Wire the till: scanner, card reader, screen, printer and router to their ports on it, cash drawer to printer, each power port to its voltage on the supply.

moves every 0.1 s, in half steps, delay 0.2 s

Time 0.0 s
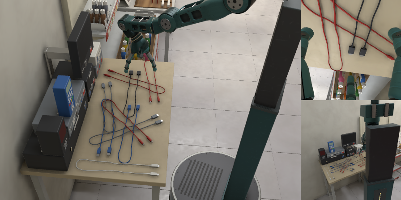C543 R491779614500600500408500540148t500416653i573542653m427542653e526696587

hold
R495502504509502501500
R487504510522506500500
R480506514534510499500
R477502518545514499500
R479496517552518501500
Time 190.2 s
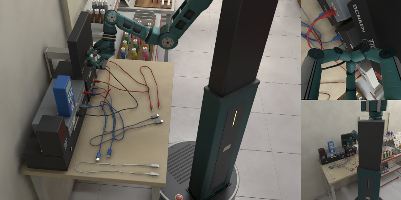C543 R439750575449586502457472586000t500494638i507504635m490506637e523716584

R498500501502506521500
R497498499503506523500
R496498500504506522500
R496498501504506522500t500519483i483490482m523487478
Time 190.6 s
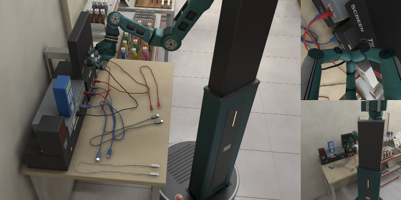C543 R439750575442581504461468586000t500494638i507504635m490506637e528719583

R496498501503506523500t500521481i481489479m525486475
R496498501503504523500
R494500500
R490500502
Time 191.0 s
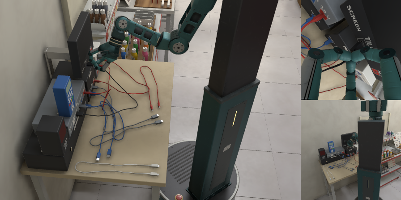C543 R439749575431572509470460587000t500494638i507504635m491505637e536722582

R484500504501502502500
R480498504
R475496503
R474494504
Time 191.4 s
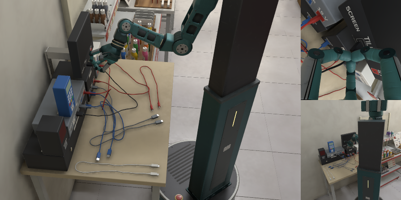C543 R439750575427568510473458587000t500494638i507504635m491505637e539723582

R472494505
R470496506
R474496504
R474494504
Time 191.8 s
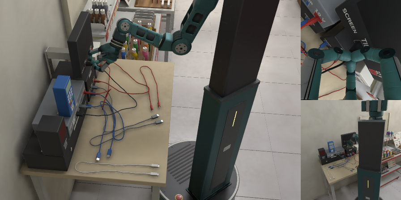C543 R438749575427568511474458587000t500494638i507504635m490506637e537722582

hold
R475496502
R483498500
R492500501
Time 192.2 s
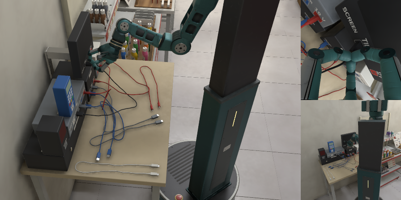C543 R438749575428568511473458587000t500494638i507504635m490506637e536722582

R497502499
R502502499
hold
hold
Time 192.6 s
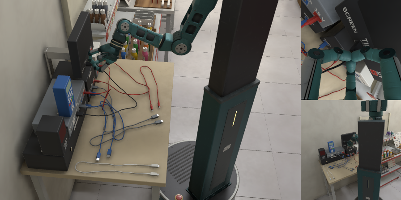C543 R438750575427567511474458587000t500494638i507504635m491505637e538723582

R498498501t500518485i484491484m521488480
Rt500516487i487492487m519489484
hold
Rt500518485i484491484m521488481
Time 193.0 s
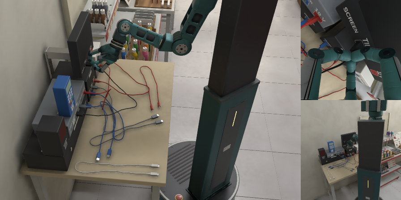C543 R438750575427567511474458587000t500494638i507504635m491505637e538723582

Ri484491483m521488479
R500500500t500512489i489494489m516491486
Rt500498495i500500496m504498494
Rt500489498i508505501m495503499
Rt500487500i509505502m493504500
Rt500489501m492505502
Rt500496500m496502501
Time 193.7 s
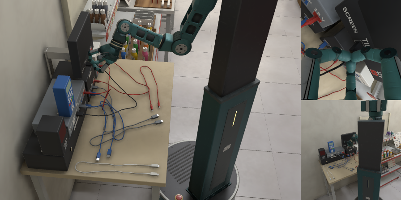C543 R437750575427567511474458587003t500490635i508505633m491505635e538723582

hold
R501500502t500501500
hold
R503500501
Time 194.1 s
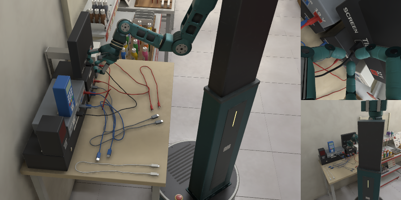C543 R438750575427567511474458587021t500480636i516509636m484509636e538723581

R504500499
R506498498
R508492499
R511488500
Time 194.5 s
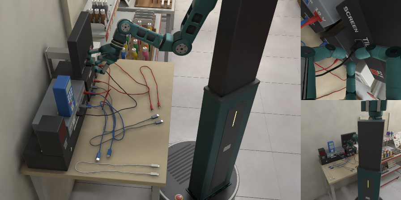C543 R438750575427567511474458587021t500481636i516509636m484509636e539723582

R519478499
R529468497t500502500i499499500m502499500
R543468494494498496500t500503498i495497497m505497497
R553478494488496492500t500502500i499499500m501499500
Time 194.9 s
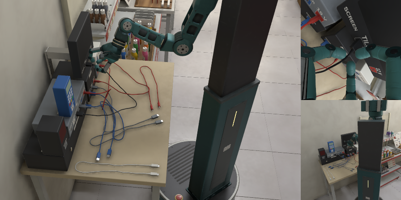C543 R440747575427567511474458587021t500481636i516509636m484509636e540723581

R567504495482496481500t500504498i495497497m505497497
R578534497478496472500t500500501i502501501m499501501
R587564497474498463500
R594584497470498456500
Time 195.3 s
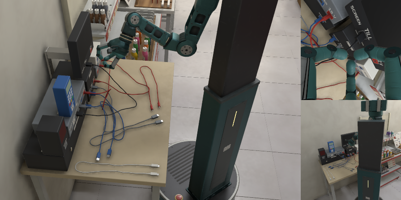C543 R451743573431572504470466589014t500484635i513507635m487508635e545724582

R600596497467502451500t500499501
R603602498464508448500
R603604498464512448500
R603604498464518448500
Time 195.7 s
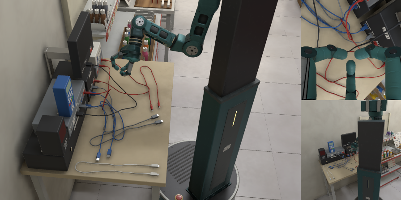C543 R471760572454588487464495593016t500484636i515508636m486508636e553726583

R598598497467522449500
R590588498471524454500
R577572497478522461500
R561556495484520470500
